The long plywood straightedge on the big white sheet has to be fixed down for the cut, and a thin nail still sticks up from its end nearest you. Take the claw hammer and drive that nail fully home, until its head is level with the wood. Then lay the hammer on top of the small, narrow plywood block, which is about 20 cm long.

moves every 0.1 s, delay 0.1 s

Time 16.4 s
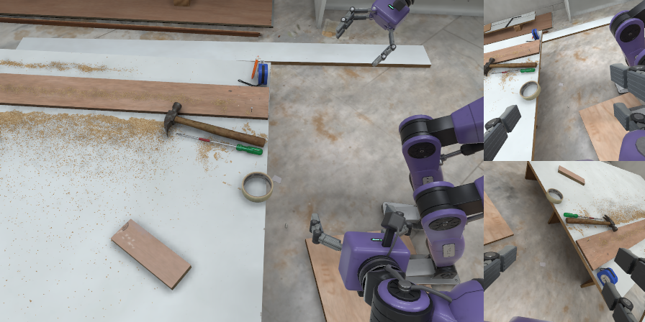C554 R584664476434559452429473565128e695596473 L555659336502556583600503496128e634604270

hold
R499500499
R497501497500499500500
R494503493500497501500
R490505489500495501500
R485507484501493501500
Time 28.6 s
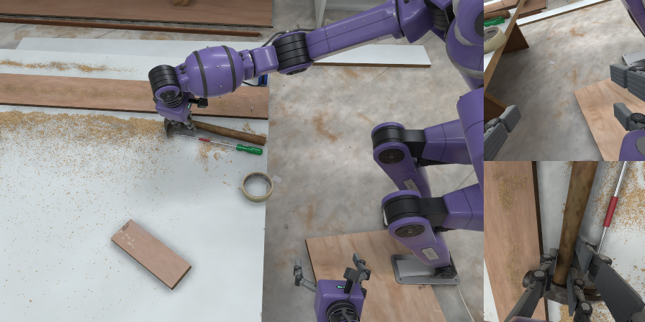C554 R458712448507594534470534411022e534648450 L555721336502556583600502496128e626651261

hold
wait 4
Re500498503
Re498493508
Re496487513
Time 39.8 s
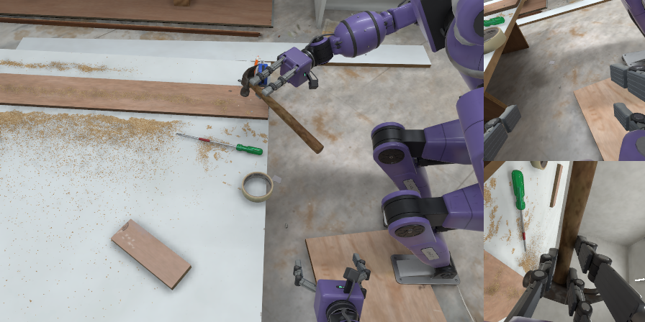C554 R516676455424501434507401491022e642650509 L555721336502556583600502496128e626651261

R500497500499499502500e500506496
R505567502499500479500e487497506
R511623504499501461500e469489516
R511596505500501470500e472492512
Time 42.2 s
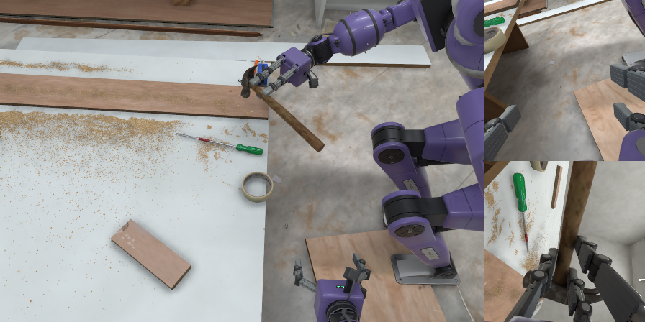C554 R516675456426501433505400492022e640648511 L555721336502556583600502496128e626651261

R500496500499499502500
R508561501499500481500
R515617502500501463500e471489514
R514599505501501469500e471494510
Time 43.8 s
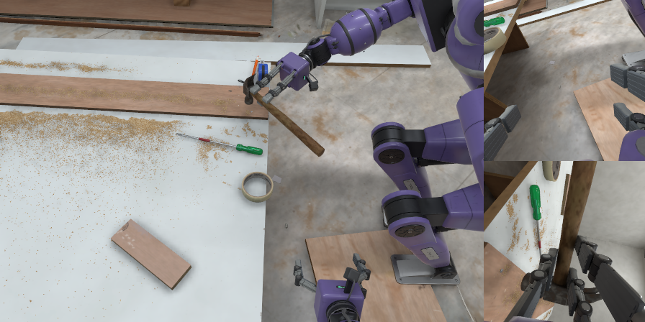C554 R518690455426514434489401491022e638646513 L555721336502556583600502496128e626651261

R500499500499500501500
hold
R499494500499499502500
R495470499497497513500
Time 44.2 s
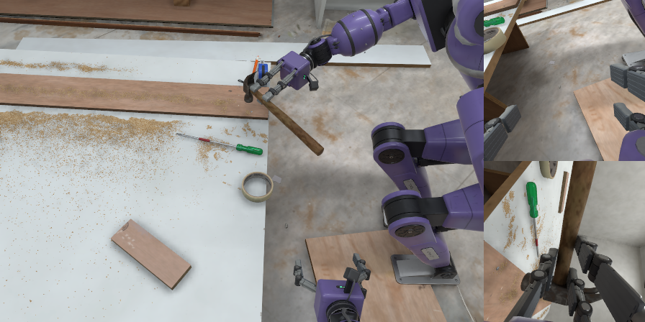C554 R518690456426512433490401493022e638647512 L555721336502556583600502496128e626651261

R491449498495495522500e501522486
R493461498496496516500e499517489
R500498500498499502500
R512570503499500478500
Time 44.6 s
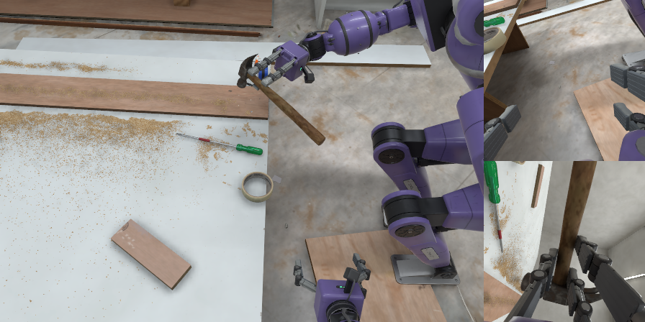C554 R516681455429498429505400498022e638652509 L555721336502556583600502496128e626651261

R521625506500500460500e478493510
R518594507501500471500
R500499500499500499500
R502500498500498497500
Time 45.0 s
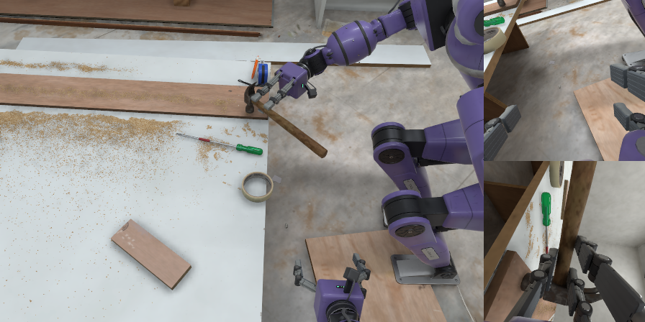C554 R519700455431510428487401499022e634652509 L555721336502556583600502496128e626651261

hold
hold
hold
R500490500
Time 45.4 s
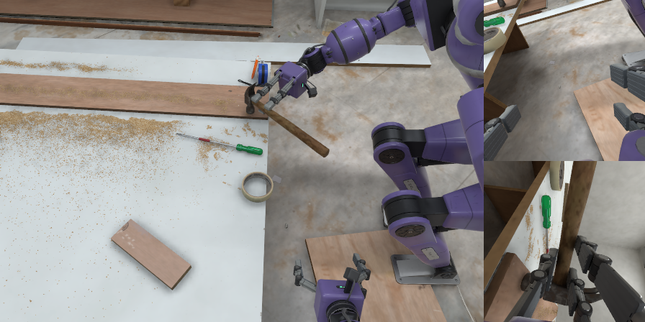C554 R519700455432511428486401498022e634651510 L555721336502556583600502496128e626651261

R500479500500501500500
R497471500502501507500
R495474500503502513500
R496484500501502510500
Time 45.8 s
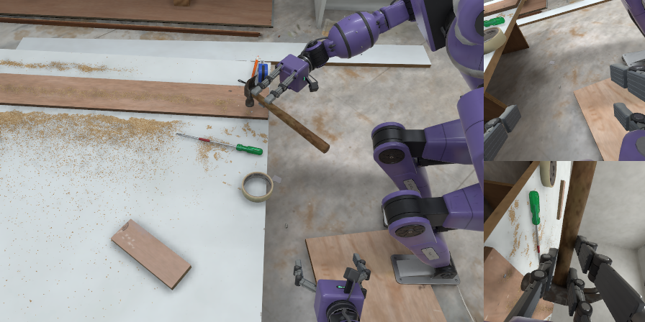C554 R518690455429506430495400495022e637649511 L555721336502556583600502496128e626651261

R498493500
hold
R500499500500500501500
hold
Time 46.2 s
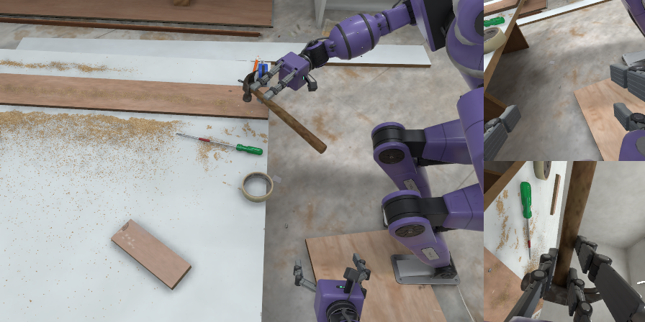C554 R518689456428505430497400496022e638650510 L555721336502556583600502496128e626651261

hold
R484483497500503501500
R468467494500506500500
R463465493501506499500
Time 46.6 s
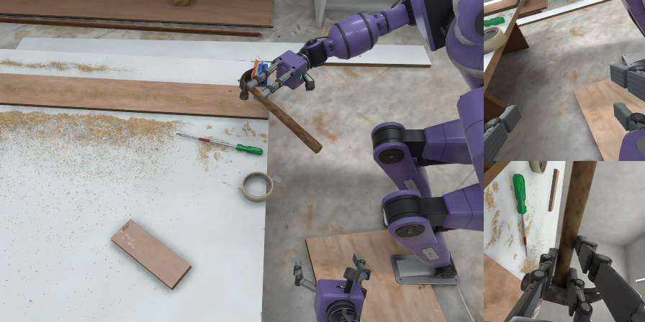C554 R509681454424506435496400496022e634649511 L555721336502556583600502496128e626651261

R465472494502506499500
R462474493504507498500
R457474491505507496500
R456478489507507493500
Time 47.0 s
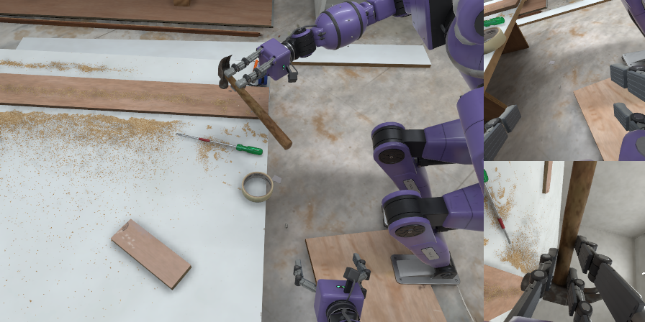C554 R494671450419512442492401491022e620644517 L555721336502556583600502496128e626651261

R458482490509506491500
R465488492510505491500
R472493494511503490500
R479498497511502491500
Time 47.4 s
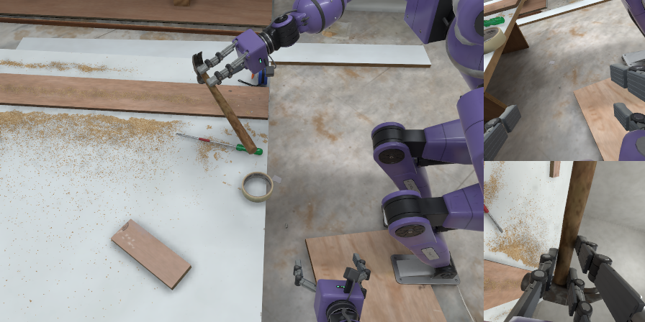C554 R476666445418533453475406477022e595623522 L555721336502556583600502496128e626651261

R484500501510502491500
R488503502510501491500
R490504503510500491500
R492505504510500491500e478479493
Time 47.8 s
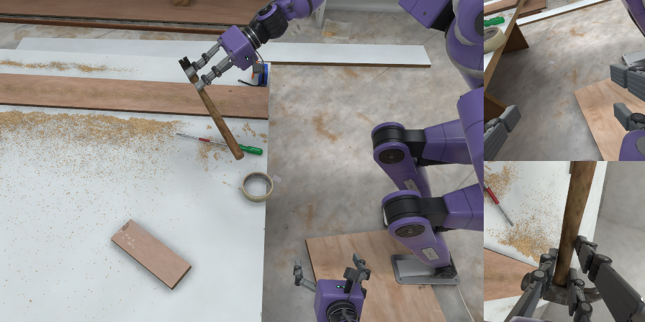C554 R472668445423548459464413465022e581606520 L555721336502556583600502496128e626651261

R494507505511500490500
R497509505512499489500
R499510506513498488500
R501512508512497488500
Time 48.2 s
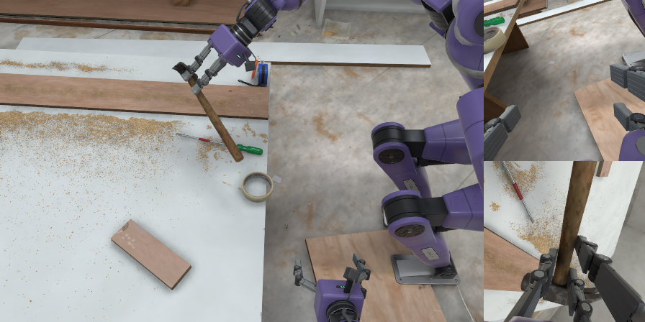C554 R470672448433568468451429450022e573601517 L555721336502556583600502496128e626651261

R504511509511497488500
R506510510510498489500
R508510510510497490500
R508511512510497489500
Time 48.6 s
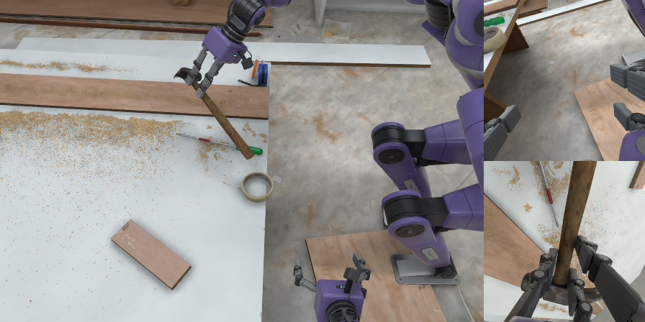C554 R473679453450584479442450436022e568600515 L555721336502556583600502496128e626651261

R510511512509497489500
R512511513509497488500
R515511516510496487500
R518511518510496486500e490498494
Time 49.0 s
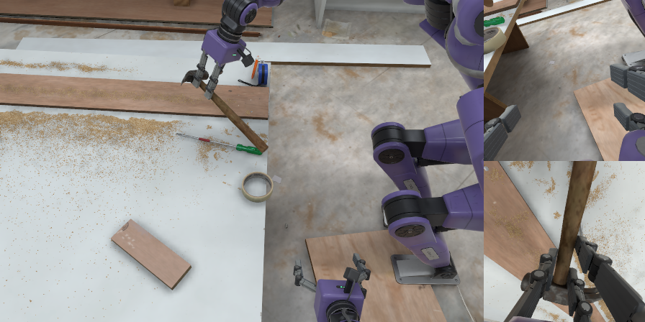C554 R478683458466593488439469428022e564600513 L555721336502556583600502496128e626651261

R518511518509496486500e492499495
R518509516507496487500e492500495
R519509516506496487500
R520508516506496487500
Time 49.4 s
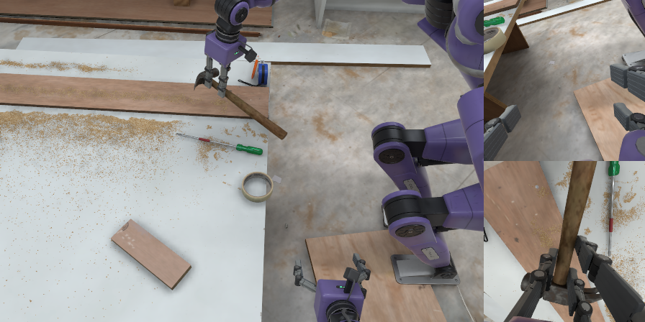C554 R486688466487599497439490421022e561600511 L555721336502556583600502496128e626651261

R521509515506496486500
R521509514505496486500
R522512514504496486500
R521518513503497488500
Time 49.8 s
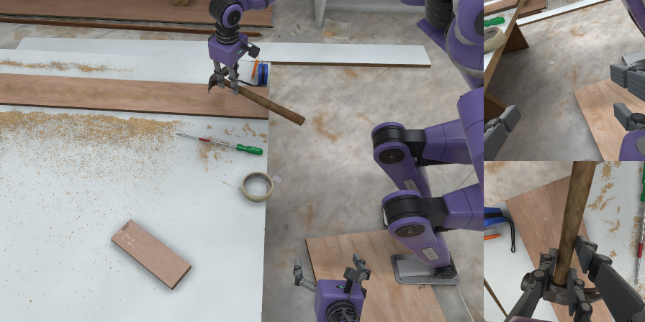C554 R497695473511599505446510417022e558602509 L555721336502556583600502496128e626651261

R513532508502498493500
R504540502e492518493
R501530499e493513494
R500513500e498506498
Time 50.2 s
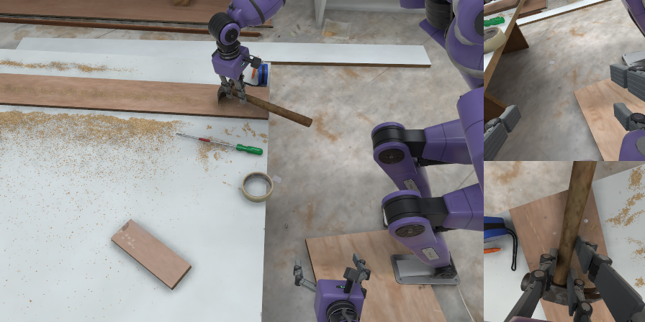C554 R499708474516599506447514416022e555609506 L555721336502556583600502496128e626651261

R500503500e499502499
Re500500500
hold
hold
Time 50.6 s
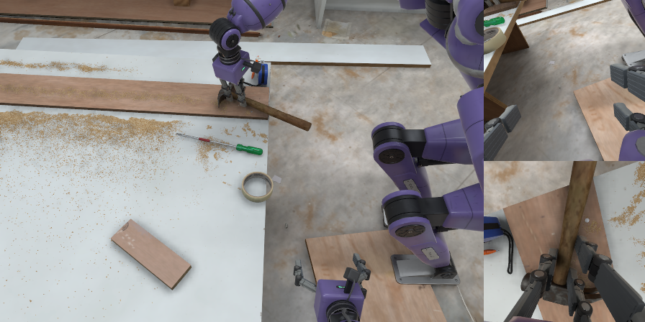C554 R499709474515599507447514416022e555609506 L555721336502556583600502496128e626651261

R500500499499500500520
hold
hold
hold
R500500500
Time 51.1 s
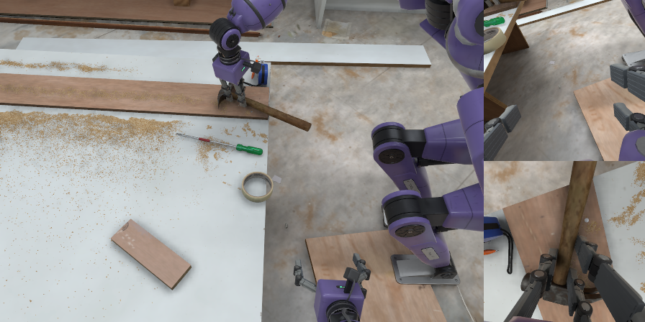C554 R499709474515599507447514416036e555609506 L555721336502556583600502496128e626651261

hold
hold
R500499501
R500498500
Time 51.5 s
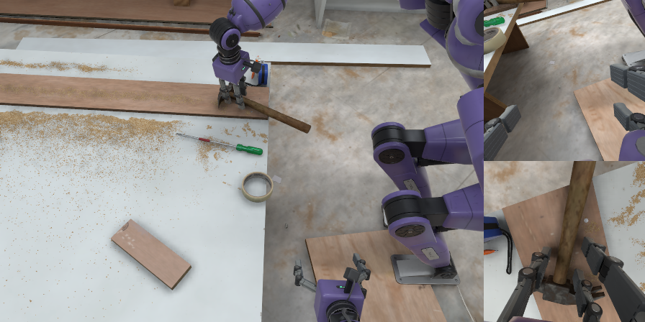C554 R499709474515599506447513416042e555609506 L555721336502556583600502496128e626651261

R500498500
hold
hold
R500498500500500500504
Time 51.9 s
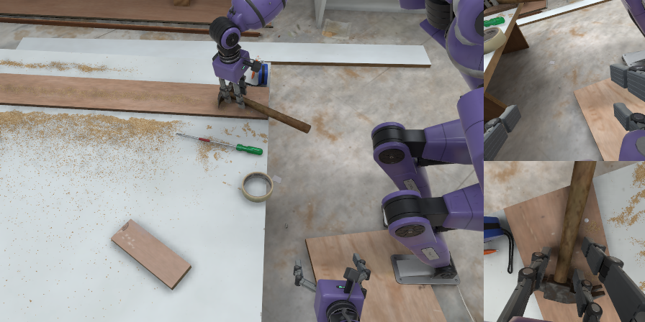C554 R499708474515599506447513416042e556609506 L555721336502556583600502496128e626651261

R500486500
R500474500
R501472500497500505500
R502478499495499511500
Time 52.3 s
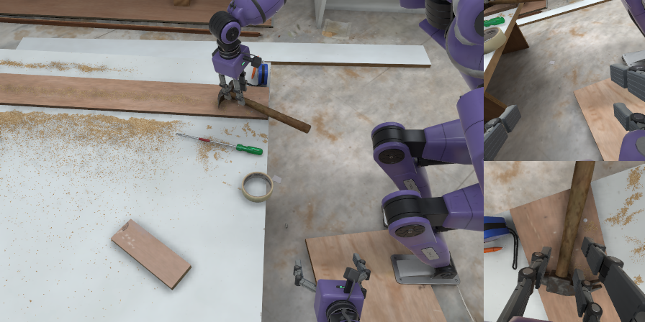C554 R499701474514599506447512416046e559604509 L555721336502556583600502496128e626651261

R503487500494499514500
R504494499493499514500
R505497499492499515500
R506496499491500515500
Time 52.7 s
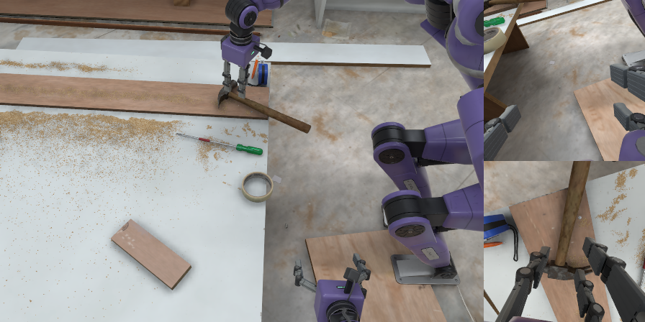C554 R500696474493600496448493415046e572598517 L555721336502556583600502496128e626651261

R508496499490500514500
R508497499490500514500
R509498498490501514500
R511499498489501513500
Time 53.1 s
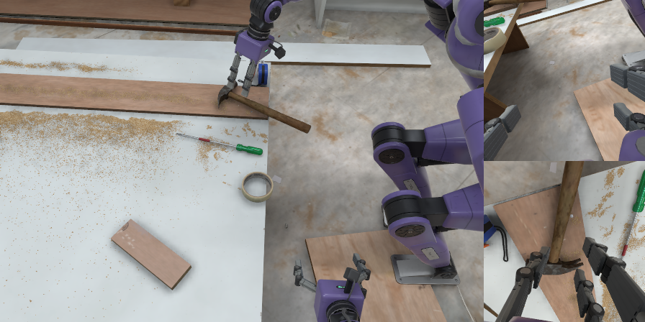C554 R504694473471594482451470418046e585591521 L555721336502556583600502496128e626651261

R513500497488501512500
R514500497488501512500
R517501495487501511500
R517502496487501511500
